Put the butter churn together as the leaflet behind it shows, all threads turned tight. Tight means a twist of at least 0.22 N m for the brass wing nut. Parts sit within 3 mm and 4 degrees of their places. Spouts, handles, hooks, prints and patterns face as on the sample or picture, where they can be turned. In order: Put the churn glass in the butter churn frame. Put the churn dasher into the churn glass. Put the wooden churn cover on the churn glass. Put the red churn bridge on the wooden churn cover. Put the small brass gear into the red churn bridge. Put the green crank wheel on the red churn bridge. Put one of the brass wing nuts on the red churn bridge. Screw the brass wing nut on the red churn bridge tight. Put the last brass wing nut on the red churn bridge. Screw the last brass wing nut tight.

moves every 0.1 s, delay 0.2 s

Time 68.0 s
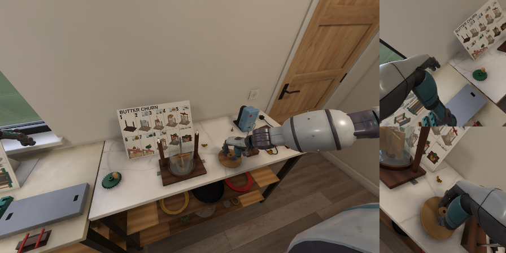C539 R559661378500600500446500584027t522534652i534580654m509583654e650537306 L354590314500600500505500400119t521528643i530356645m506356646e335543176 E482540

R500490500
R497481500
R495474498
R490464497t501516496
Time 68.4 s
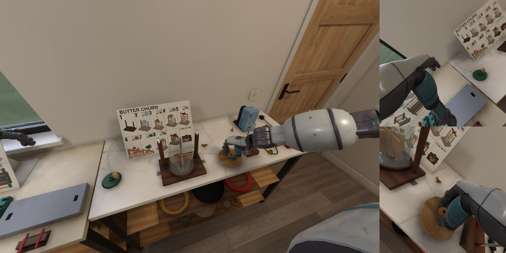C539 R559657378500600500446500584027t522534653i534580654m509583654e651535304 L354590314500600500505500400119t521528643i530356645m506356646e335543176 E482540

R486457497t502519495i499491497m500491497
R480451496t502521494i499490497m500490497
R477449494t502522494i498489497
R473447494
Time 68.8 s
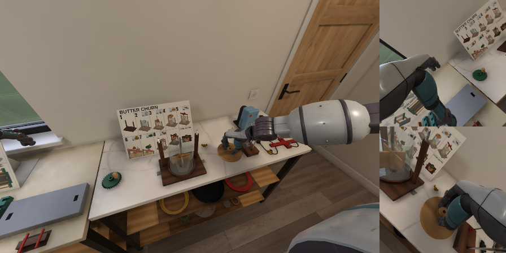C539 R554641377500600500446500584027t521534653i534580654m509583654e653531301 L354590314500600500505500400119t521528643i530356645m506356646e335543176 E482540

R471447494
R470448494e492476506
R470448494500499500500
R469450493
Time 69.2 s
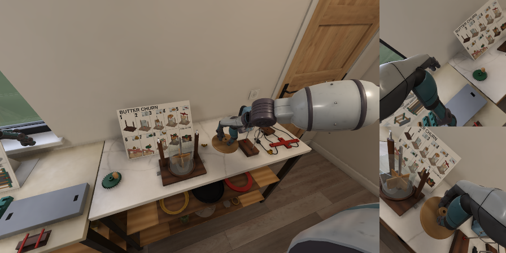C539 R542619374500600500446500584027t521535653i533580654m509583654e651522301 L354590314500600500505500400119t521528643i530356645m506356646e335543176 E482540

R467452493
R463459491
R459465491
R453472490
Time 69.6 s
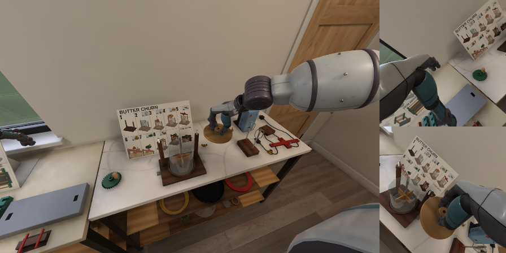C539 R529600371500600500445500584027t521535653i533580654m509583654e644509306 L354590314500600500505500400119t521528643i530356645m506356646e335543176 E482540

R449479489e458466527
R447488488e452471530
R447497489500500500500e452476531
R452503490
